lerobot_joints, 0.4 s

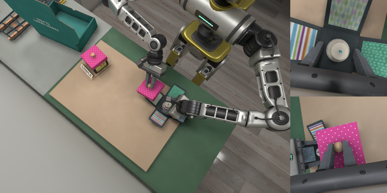R joints 96 32 -100 124 -123 66 -83, 424 -11 144, 49 31 -82, 15 -95 -28, 19. L joints 87 51 -109 112 92 -45 -24, 408 113 36, 8 -47 -88, -99 -16 0, 66. Torso joints 429. Base. Camera 666 181 944, -22 -20 -96, -70 71 1
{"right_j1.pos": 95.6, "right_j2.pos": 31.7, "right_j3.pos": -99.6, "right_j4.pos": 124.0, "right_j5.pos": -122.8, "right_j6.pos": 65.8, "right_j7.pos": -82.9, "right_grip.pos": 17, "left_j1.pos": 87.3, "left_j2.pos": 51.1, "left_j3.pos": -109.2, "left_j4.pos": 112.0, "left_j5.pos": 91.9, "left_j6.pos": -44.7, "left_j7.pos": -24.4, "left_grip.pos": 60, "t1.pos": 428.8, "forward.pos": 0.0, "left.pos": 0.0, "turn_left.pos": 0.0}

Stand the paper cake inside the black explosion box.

{"right_j1.pos": 95.7, "right_j2.pos": 31.3, "right_j3.pos": -99.4, "right_j4.pos": 123.8, "right_j5.pos": -122.5, "right_j6.pos": 66.0, "right_j7.pos": -82.8, "right_grip.pos": 0, "left_j1.pos": 97.0, "left_j2.pos": 52.1, "left_j3.pos": -107.6, "left_j4.pos": 111.5, "left_j5.pos": 100.0, "left_j6.pos": -58.5, "left_j7.pos": -29.6, "left_grip.pos": 100, "t1.pos": 427.3, "forward.pos": -0.2, "left.pos": 0.0, "turn_left.pos": 0.0}
